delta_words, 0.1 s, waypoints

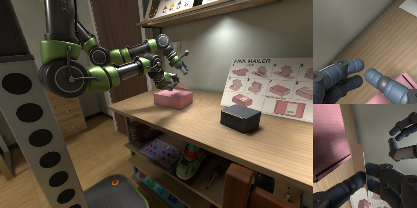R 92 190 808, 62 29 73, 26 -95 15, 0, tips 0 -5 144, 12 7 146, -12 7 146. L 175 153 936, 58 62 53, 14 56 -82, 1, tips 0 9 142, 12 -10 144, -12 -9 144. Base. Camera 1147, -3 36 93, 100 9 0

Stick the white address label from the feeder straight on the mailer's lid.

R left 26 down 5 away 59 tipnear 1 cw 2 tipright 1t500509496i500490496m500490495 L left 5 down 7 away 6 tipnear 11 ccw 15 open 7t500507503i500496502m500495502 B500500500
